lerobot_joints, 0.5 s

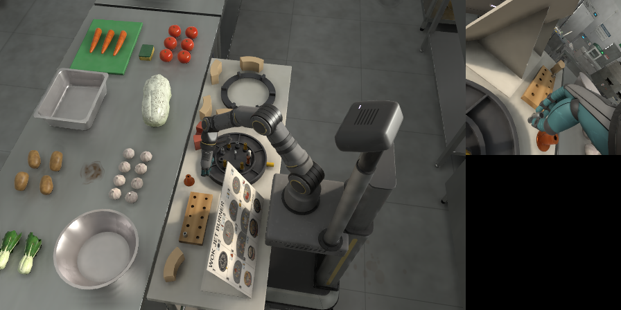R joints 30 38 4 97 37 63 -131, 448 -86 93, 0 0 -100, 14 99 0, 10, tips 12 27 104, 17 50 105, 3 49 105. Torso joints 573. Base. Camera 181 781 1560, 10 -55 -83, -99 -16 -1
{"j1.pos": 29.9, "j2.pos": 38.5, "j3.pos": 4.1, "j4.pos": 97.1, "j5.pos": 36.9, "j6.pos": 63.1, "j7.pos": -130.8, "grip.pos": 12, "thumb_x.pos": 12.3, "thumb_y.pos": 27.2, "thumb_z.pos": 104.3, "index_x.pos": 17.5, "index_y.pos": 49.6, "index_z.pos": 105.5, "middle_x.pos": 3.0, "middle_y.pos": 49.0, "middle_z.pos": 105.0, "t1.pos": 573.3, "forward.pos": 0.0, "left.pos": 0.0, "turn_left.pos": 0.0}

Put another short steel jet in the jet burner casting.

{"j1.pos": 40.4, "j2.pos": 39.3, "j3.pos": -3.2, "j4.pos": 98.5, "j5.pos": 45.1, "j6.pos": 60.2, "j7.pos": -130.8, "grip.pos": 0, "thumb_x.pos": 14.3, "thumb_y.pos": 35.1, "thumb_z.pos": 102.3, "index_x.pos": 17.0, "index_y.pos": 43.6, "index_z.pos": 103.6, "middle_x.pos": 3.2, "middle_y.pos": 47.3, "middle_z.pos": 104.3, "t1.pos": 574.5, "forward.pos": 0.1, "left.pos": -0.2, "turn_left.pos": 0.0}
